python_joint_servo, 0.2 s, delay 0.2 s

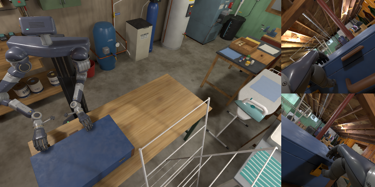R joints 48 49 -118 88 -53 -39 112, 554 -48 139, 62 24 -75, 70 26 66, 45, tips 15 17 124, 21 76 126, 4 77 125, -12 77 121, -27 79 109. L joints 29 -30 -34 94 -125 -40 117, 425 213 120, 64 38 -66, -57 -34 -75, 68, tips 15 -6 125, 21 -89 125, 4 -89 125, -12 -89 122, -27 -90 109. Torso joints 671. Base. Camera 1073 465 1235, -66 15 -73, 13 99 9
right.servo_j([0.830, 0.855, -2.067, 1.538, -0.930, -0.689, 1.949])
right.gripper.move(0.045)
right.move_thumb(0.015, 0.017, 0.124)
right.move_index(0.021, 0.076, 0.126)
right.move_middle(0.004, 0.077, 0.125)
right.move_ring(-0.012, 0.077, 0.121)
right.move_little(-0.027, 0.079, 0.109)
left.servo_j([0.500, -0.520, -0.589, 1.647, -2.181, -0.701, 2.034])
left.gripper.move(0.068)
left.move_thumb(0.015, -0.006, 0.125)
left.move_index(0.021, -0.089, 0.125)
left.move_middle(0.004, -0.089, 0.125)
left.move_ring(-0.012, -0.089, 0.122)
left.move_little(-0.027, -0.090, 0.109)
torso.move(0.671)
base.move(0.000, 0.000, 0.000)

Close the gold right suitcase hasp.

right.servo_j([0.779, 0.926, -2.045, 1.571, -0.696, -0.694, 1.815])
right.gripper.move(0.029)
right.move_thumb(0.015, 0.026, 0.123)
right.move_ring(-0.012, 0.078, 0.121)
right.move_little(-0.027, 0.080, 0.109)
left.servo_j([0.502, -0.520, -0.588, 1.646, -2.178, -0.698, 2.033])
left.gripper.move(0.067)
left.move_index(0.021, -0.087, 0.126)
left.move_middle(0.004, -0.087, 0.125)
left.move_little(-0.028, -0.092, 0.108)
